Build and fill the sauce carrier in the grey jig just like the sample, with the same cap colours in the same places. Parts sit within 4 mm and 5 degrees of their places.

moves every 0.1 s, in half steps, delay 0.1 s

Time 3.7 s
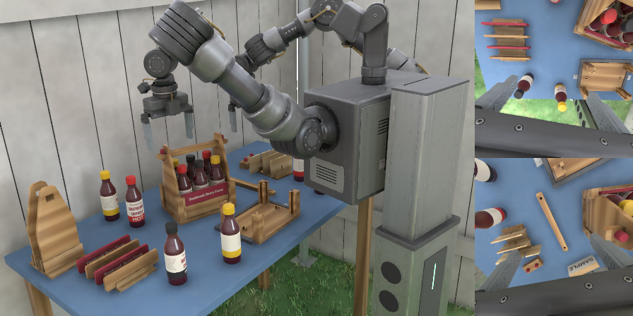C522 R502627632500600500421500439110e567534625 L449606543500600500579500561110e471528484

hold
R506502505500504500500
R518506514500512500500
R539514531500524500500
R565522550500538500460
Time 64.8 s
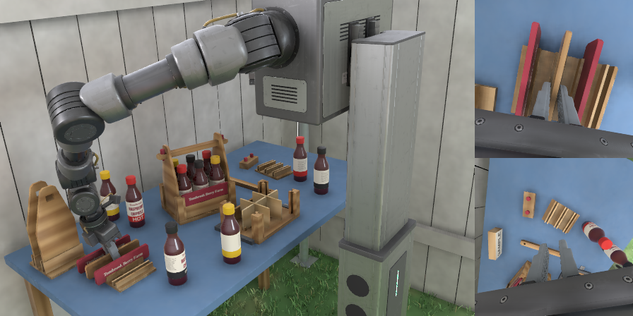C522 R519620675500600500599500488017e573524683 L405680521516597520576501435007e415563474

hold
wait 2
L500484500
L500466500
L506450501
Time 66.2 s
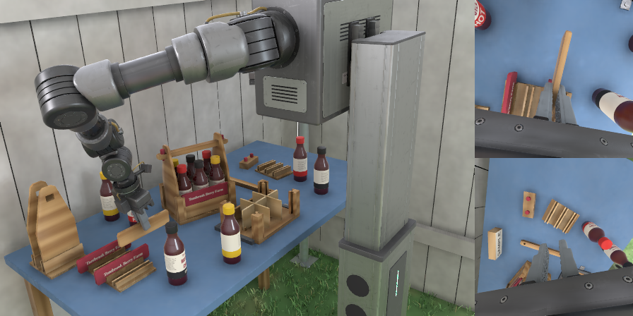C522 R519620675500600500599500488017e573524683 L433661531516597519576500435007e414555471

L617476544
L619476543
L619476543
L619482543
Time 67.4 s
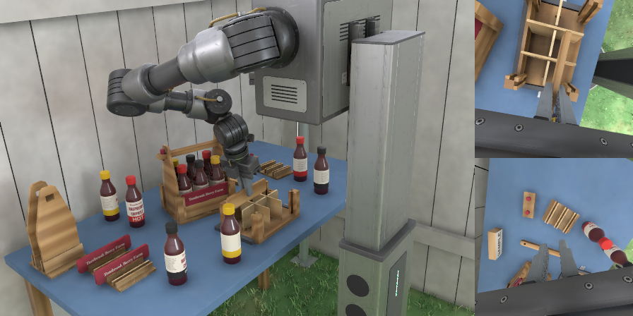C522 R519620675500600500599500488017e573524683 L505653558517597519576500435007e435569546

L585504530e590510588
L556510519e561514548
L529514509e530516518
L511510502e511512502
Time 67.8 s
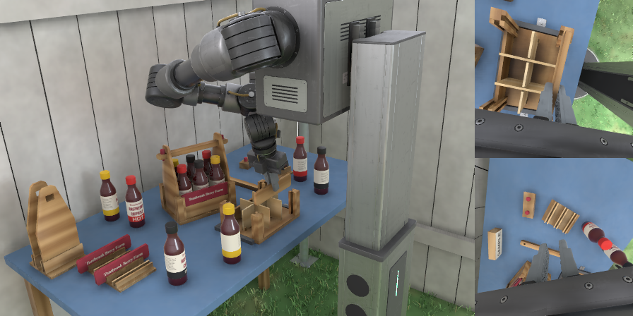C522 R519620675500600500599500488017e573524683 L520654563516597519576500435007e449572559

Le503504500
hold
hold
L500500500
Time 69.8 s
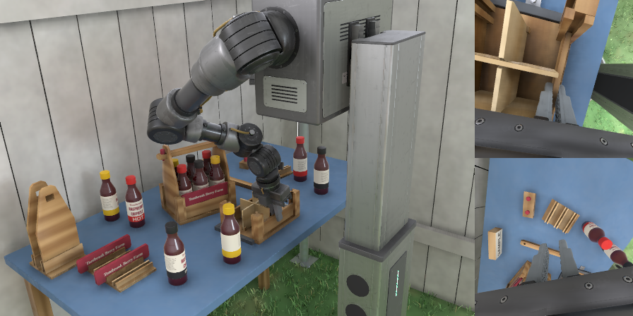C522 R519620675500600500599500488017e573524683 L521679564517597519576500435007e448591543

hold
hold
hold
hold
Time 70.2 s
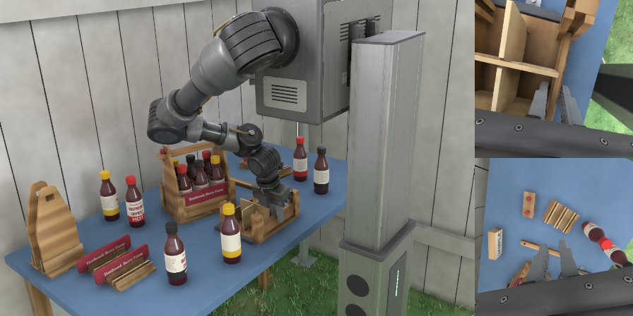C522 R519620675500600500599500488017e573524683 L521679564517597519576500435020e448591543

hold
L499484498
L499462498
L500426500e496454540
L493404500500500500506e494430553
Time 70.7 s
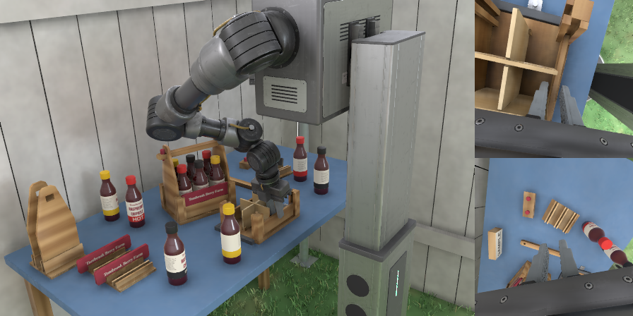C522 R519620675500600500599500488017e573524683 L520672563517597520576500435020e447587547

L456404497498500501500
L417424490495500503500
L388444484493500505500
L377454479493500505500
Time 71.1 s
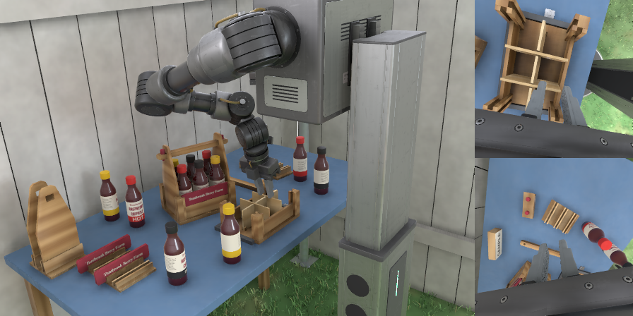C522 R519620675500600500599500488017e573524683 L510657562516597518576500435026e441574550

L374458474493500505500
L376462471495500506500
L378470467495500506500e429434396
L379482461492500506500
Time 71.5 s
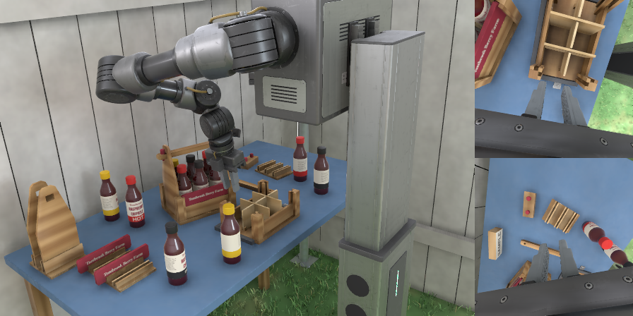C522 R519620675500600500599500488017e573524683 L482648556512598514576500435026e419556527

L377500455492500506500
L378514449495500506500
L382524444495498506500
L384526440495498506500e485486396
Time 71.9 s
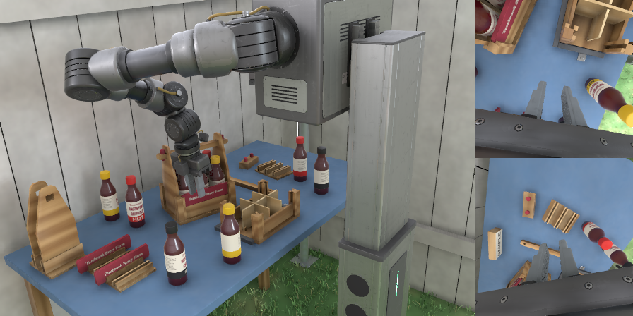C522 R519620675500600500599500488017e573524683 L457650546508599509576500435026e412551503

L388526435495500506500e492486403
L390526431495500506500e498488411
L396526427493500505500
L396526422493500505500e507504414
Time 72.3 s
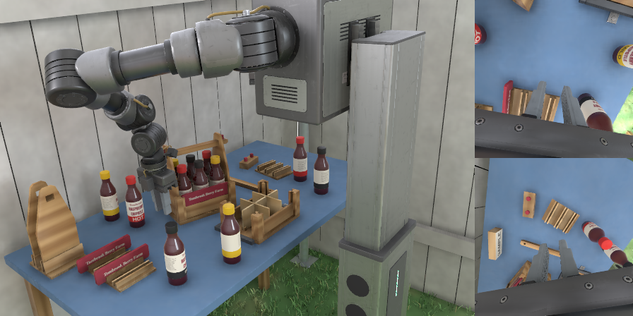C522 R519620675500600500599500488017e573524683 L435655532504600505576500435026e411548484

L396526417495500506500e512510410
L405528418495500506500
L428540433495500506500
L453550455
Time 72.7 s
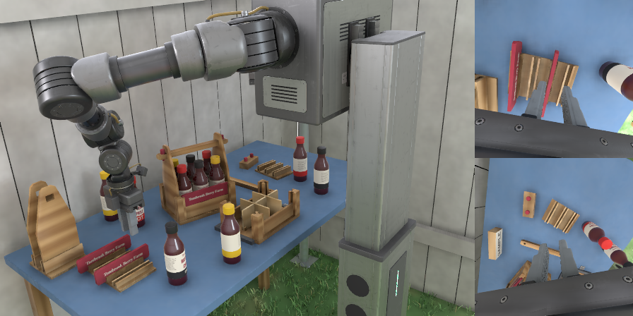C522 R519619675500600500599500488017e573524683 L416661516501600501576500435026e413550470

L477548477
L491536491
L500520500
hold
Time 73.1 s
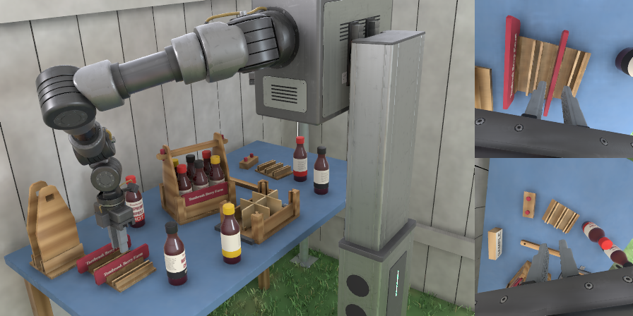C522 R519620675500600500599500488017e573524683 L413669513500600500576500435026e414555470

hold
hold
hold
hold
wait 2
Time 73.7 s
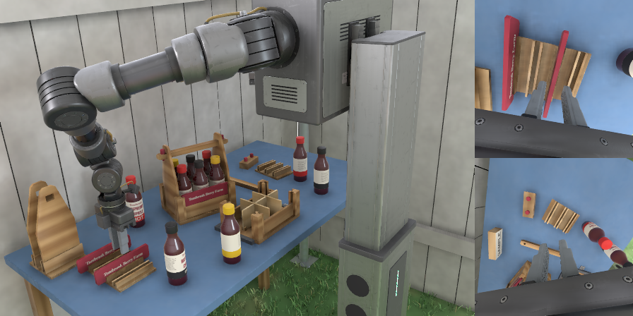C522 R519620675500600500599500488017e573524683 L413669513500600500576500435026e414555470

L498498501
hold
hold
hold
L502514499
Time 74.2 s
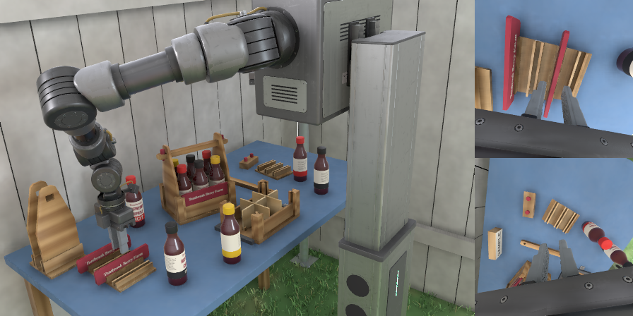C522 R519620675500600500599500488017e573524683 L413669513500600500576500435026e414555470

L502528499498500501500
L502540499
L502546499
L502540499
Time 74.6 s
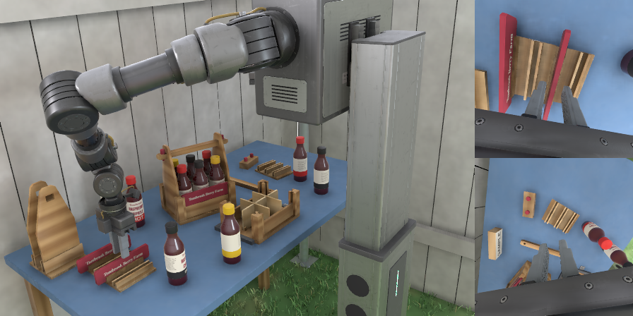C522 R519620675500600500599500488017e573524683 L413675513500600500576500435026e414560473

L500530500
hold
L500504500500500500500
hold
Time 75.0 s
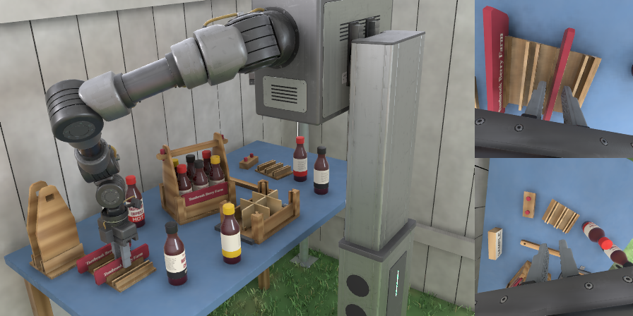C522 R519620675500600500599500488017e573524683 L413680513500600500576500435026e415562475

L500500500500500500474
Le497496507
hold
hold
hold
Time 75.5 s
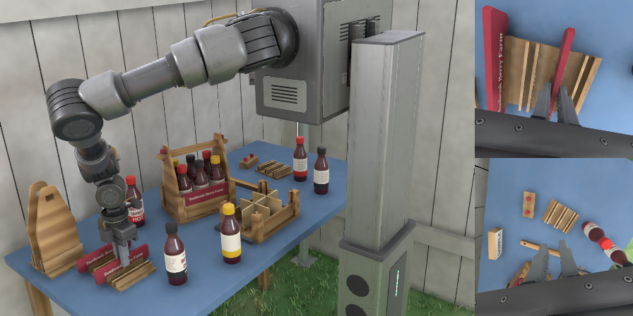C522 R519620675500600500599500488017e573524683 L413680513500600500576500435007e415562475

L502500499
hold
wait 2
L500484500
L500470500
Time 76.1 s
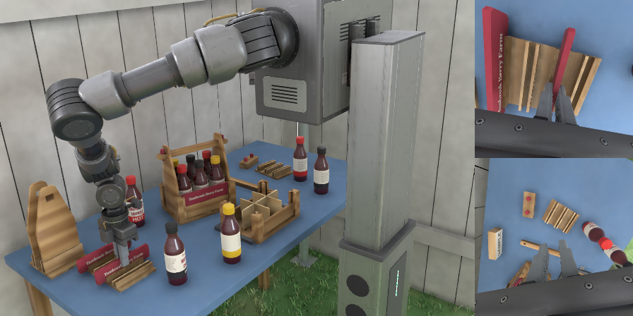C522 R519620675500600500599500488017e573524683 L413680513500600500576500435007e414561475

L501458502500502500500
L506454505500506500500
L520454518500520500500
L536460531499540498500
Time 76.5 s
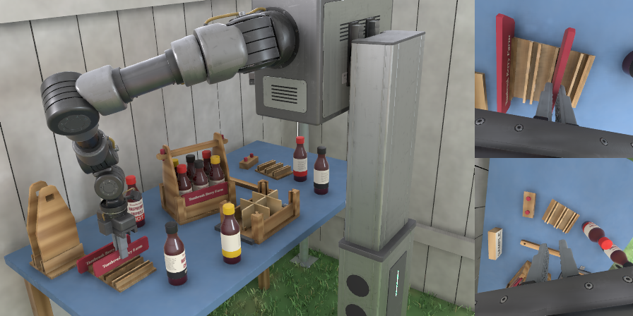C522 R519620675500600500599500488017e573524683 L414672514499600500574500433007e414556472

L558470547499560498500
L571476558500576500500e494504543
L578478565500584500500e494506561
L579478566500584500500e495504575
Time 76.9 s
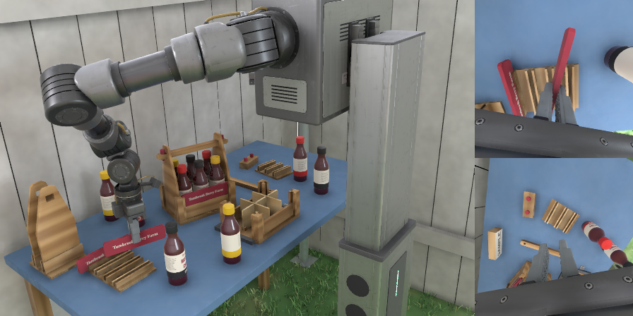C522 R519620675500600500599500488017e573524683 L425666524499600500538500407007e412555481

L579478566500584500500e495498587
L578478565500584500500e501498595
L579476566500586500500e506496601
L579478566500584500500e511496605
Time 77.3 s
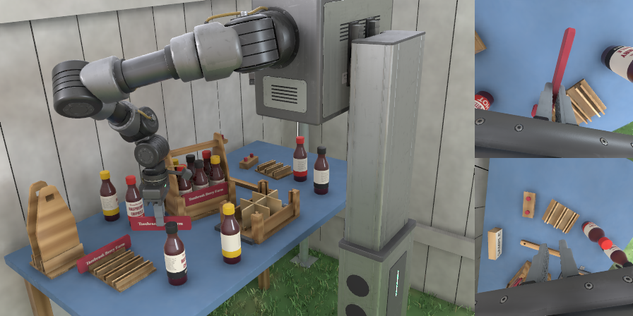C522 R519620675500600500599500488017e573524683 L441661537499600500479500402007e412555500

L579478566500584500500e519496609
L580478564499584498500e527494611
L580480564499584498500e533494609
L578484565500582500500e541494609
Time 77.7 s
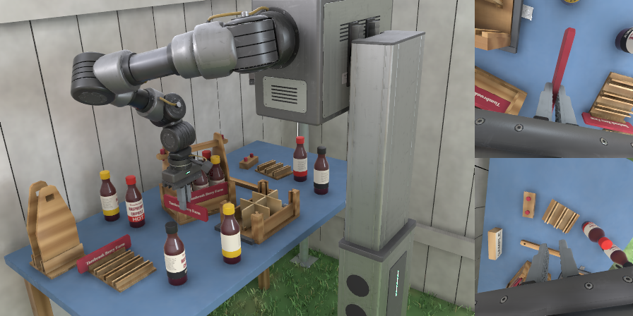C522 R519620675500600500599500488017e573524683 L457657551500600500427500431007e417554523

L578488565500582500500e548498606
L578490565500584500500e553494602
L578492565502584499500e562494598
L578492565502584499500
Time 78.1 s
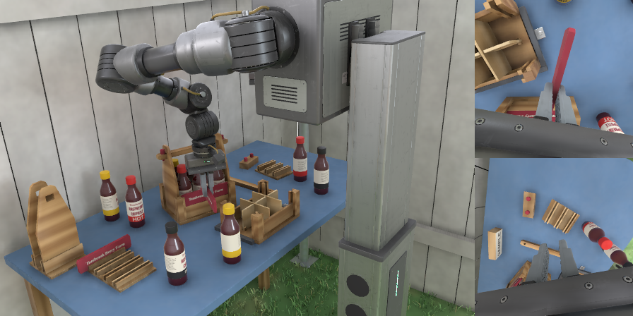C522 R519620675500600500599500488017e573524683 L473655564500600500401500484007e428553544

L578492565502584499500
L577492563500582500500
L569494556500574500500
L558498547500562500500
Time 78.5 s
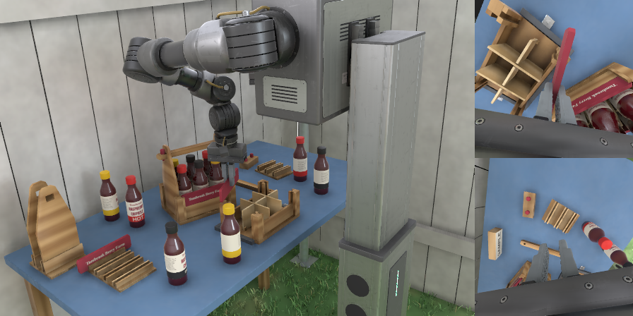C522 R519620675500600500599500488017e573524683 L489653577500600500409500541007e442552560

L540508533502544499500
L524516520502526499500
L510514507500512500500
hold
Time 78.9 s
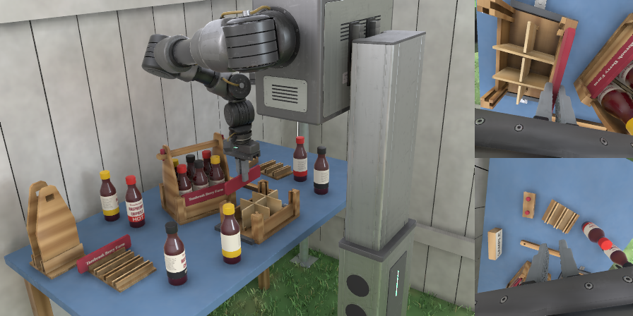C522 R519620675500600500599500488017e573524683 L496655583501600500424500564007e448553565

hold
hold
hold
hold
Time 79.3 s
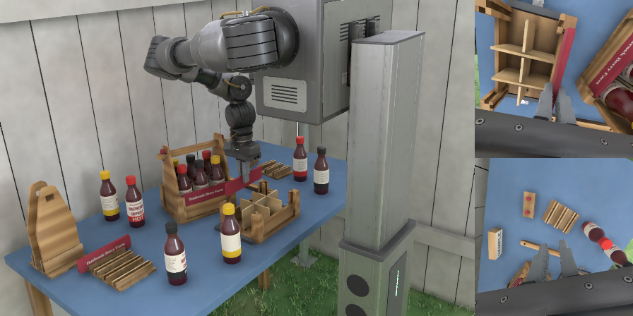C522 R519620675500600500599500488017e573524683 L496655583500600500424500565007e448553565

L500500497
hold
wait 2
L499510498
L498518497
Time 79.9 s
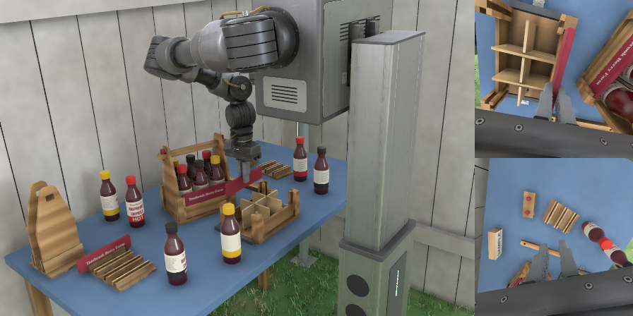C522 R519620675500600500599500488017e573524683 L496655583500600500424500565007e448553565

L499522498502502499500
L500522500
L500522500
L499524498e501528492
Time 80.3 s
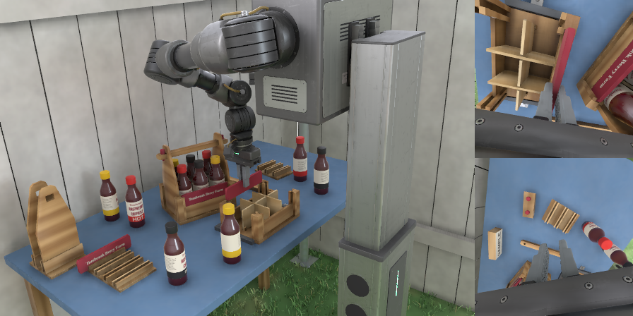C522 R519620675500600500599500488017e573524683 L496660583501600501425500566007e448557564

L500534500e500544486
L500542500e504550485
L499536498e506534491
L500522500
